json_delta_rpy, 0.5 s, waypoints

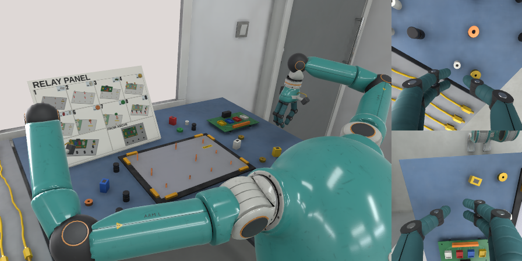R 416 -311 119, 0 1 -100, 0 100 1, 21, tips 0 -19 145, 12 18 147, -12 18 147. L 446 535 64, 1 0 -100, -87 -50 -1, 20, tips 0 19 145, 12 -18 146, -12 -18 146. Base. Camera -261 643 623, 70 -54 -46, -58 -81 8

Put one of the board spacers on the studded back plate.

{"right": {"position": {"x": 0.1, "y": 0.1, "z": 0.2}, "grip": 0.17, "thumb": {"thumb_x": 0.0, "thumb_y": -0.8, "thumb_z": 0.7}, "index": {"index_x": 0.0, "index_y": 0.4, "index_z": 0.1}, "middle": {"middle_x": 0.0, "middle_y": 0.4, "middle_z": 0.1}}, "left": {"position": {"x": 3.4, "y": -12.1, "z": -45.1}, "rotation": {"roll": 0.2, "pitch": 0.1, "yaw": 0.5}, "thumb": {"thumb_x": 0.0, "thumb_y": 0.1, "thumb_z": 0.0}, "index": {"index_x": 0.0, "index_y": 0.5, "index_z": 0.0}, "middle": {"middle_x": 0.0, "middle_y": -0.1, "middle_z": 0.0}}}
